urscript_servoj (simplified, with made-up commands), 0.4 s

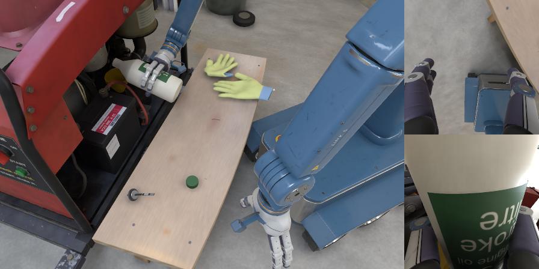R joints 69 30 49 -73 73 10, 613 -363 443, 74 59 -33, 8 41 91, 41, tips 0 -29 143, 12 29 144, -12 29 144. L joints 110 0 88 0 -22 90, 546 225 492, 0 0 -100, 0 -100 0, 126, tips 0 75 145, 12 -74 147, -12 -74 147. Torso joints 472. Camera 762 396 1134, -26 -57 -78, -91 42 -1
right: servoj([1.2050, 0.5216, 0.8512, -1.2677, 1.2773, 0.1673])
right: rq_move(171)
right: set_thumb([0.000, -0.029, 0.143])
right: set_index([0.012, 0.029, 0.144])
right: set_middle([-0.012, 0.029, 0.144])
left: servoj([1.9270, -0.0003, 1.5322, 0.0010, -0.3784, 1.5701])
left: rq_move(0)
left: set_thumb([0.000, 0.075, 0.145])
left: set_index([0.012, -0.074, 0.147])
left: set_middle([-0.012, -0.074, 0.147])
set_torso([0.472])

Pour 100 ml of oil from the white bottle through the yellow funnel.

right: servoj([1.2306, 0.5337, 0.8649, -1.3219, 1.2813, 0.2591])
right: rq_move(202)
right: set_thumb([0.000, -0.002, 0.135])
right: set_index([0.012, 0.010, 0.140])
right: set_middle([-0.012, 0.009, 0.140])
left: servoj([1.9281, 0.0004, 1.5347, 0.0016, -0.3762, 1.5689])
